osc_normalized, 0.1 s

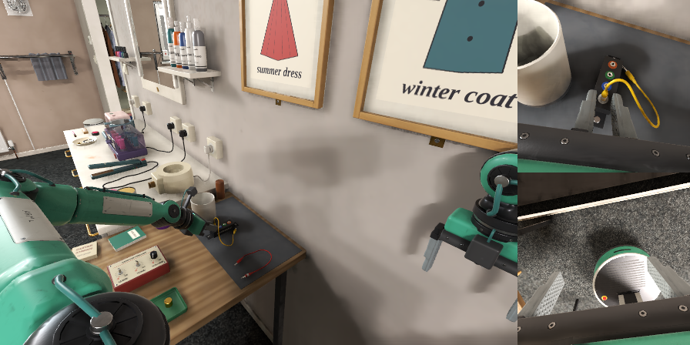R 570 98 267, 0 0 -100, 0 -100 0, 110. L 430 758 44, 75 11 -66, 14 -99 -1, 20. Camera 110 76 632, 55 70 -45, 79 -62 0

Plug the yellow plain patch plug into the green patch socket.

[0.000, 0.000, 0.000, 0.000, 0.000, 0.000, -1.00, -0.049, -0.011, 0.062, 0.014, 0.007, -0.014, 0.64]
